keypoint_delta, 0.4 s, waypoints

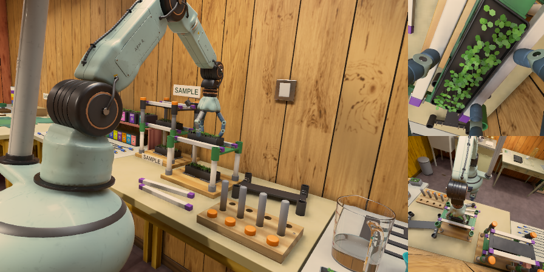R 27 186 1038, 0 100 0, 62 0 79, 94, tips 0 -54 146, 48 28 147, -48 28 146. Base. Camera 401, 1 19 98, 100 -8 0

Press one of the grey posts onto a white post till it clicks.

R500485500502500503497500496t500500500i499499500m502499500 B500500500
